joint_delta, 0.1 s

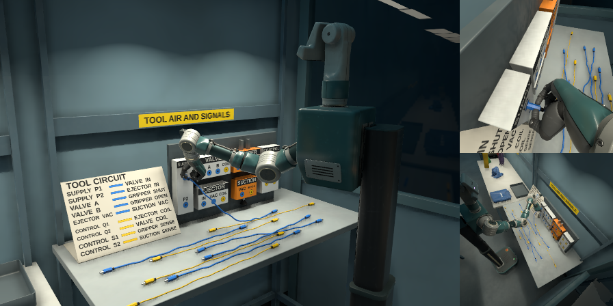R joints 54 -1 -34 63 -4 -108 144, 703 -69 222, 55 13 -83, -30 -89 -33, 3, tips 17 34 106, 18 58 109, 6 45 63, -11 43 56, -22 42 51. Torso joints 852. Base. Camera -340 1050 661, 58 -79 -21, -81 -59 1

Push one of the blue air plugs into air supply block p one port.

R498501500513499489500503t500497500i500502500m500501499r500500500l501500500 B500500500
